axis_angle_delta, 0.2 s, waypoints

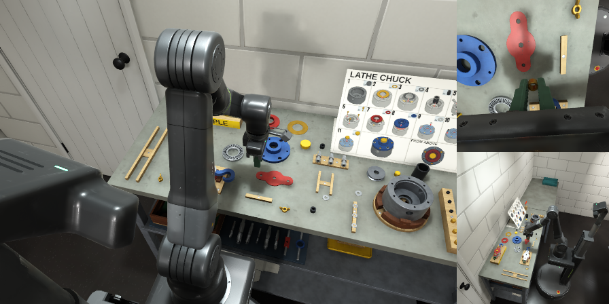R 462 -69 109, 0 -1 -100, -100 1 0, 15. Base. Camera -203 -214 921, 63 23 -75, 28 -96 -7

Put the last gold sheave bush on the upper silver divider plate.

position: -0.7 5.0 0.4; rotation: 0.98 0.18 0.10 0.4; gripper: 0.8
base: 0.0 0.0 0.0
